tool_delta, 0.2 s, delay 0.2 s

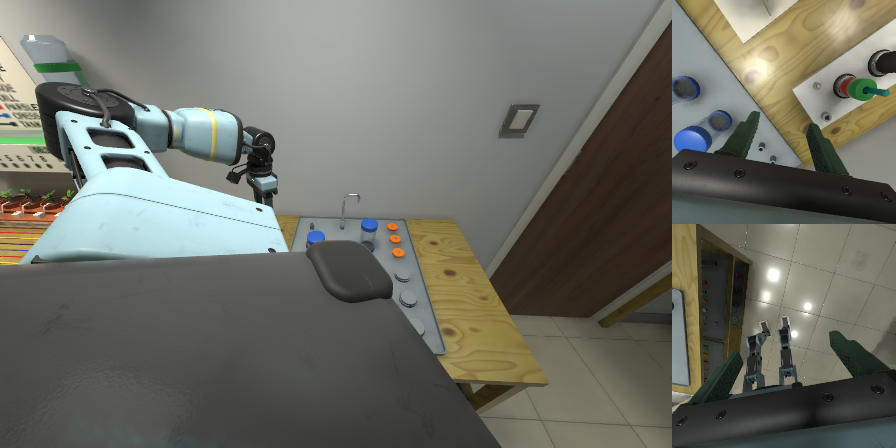R 293 261 -139, 0 100 0, 41 0 -91, 110. L -229 415 581, -10 99 -7, -64 -1 77, 60. Base. Head 66 39. Camera 609, 0 63 77, 100 0 0

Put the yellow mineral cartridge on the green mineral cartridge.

R500500500 L455408508501496500500 B500500500
